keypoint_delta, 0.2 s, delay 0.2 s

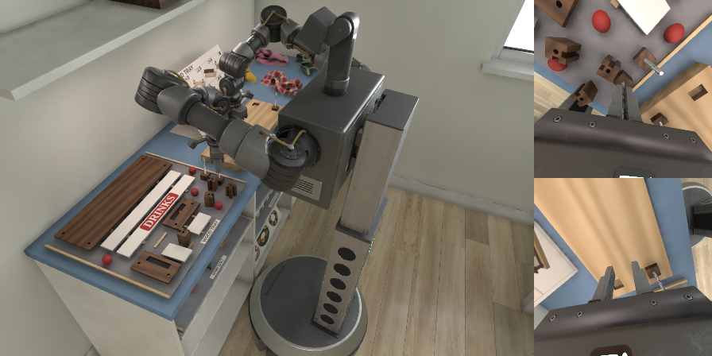R -111 836 1213, 0 100 0, 80 0 -60, 30. L -155 869 1009, 0 100 0, -12 0 99, 5. Base. Camera 948, 2 67 74, 100 -3 0

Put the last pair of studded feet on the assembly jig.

R500498499 L499475499500500496499500505 B500500500
